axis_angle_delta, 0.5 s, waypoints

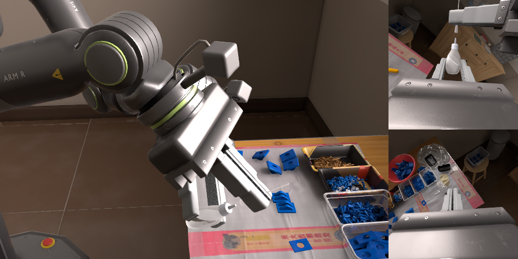R 793 84 1065, 64 28 -71, 31 -95 -9, 2. L 727 74 1007, 68 -65 -34, -40 -72 57, 33. Camera 957 -207 1360, -56 63 -54, 75 66 0

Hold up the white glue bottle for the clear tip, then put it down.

right position: -0.8 -0.3 -0.8; rotation: -0.84 -0.54 0.04 0.2; gripper: 0.0
left position: 0.0 0.0 0.0; gripper: 3.0
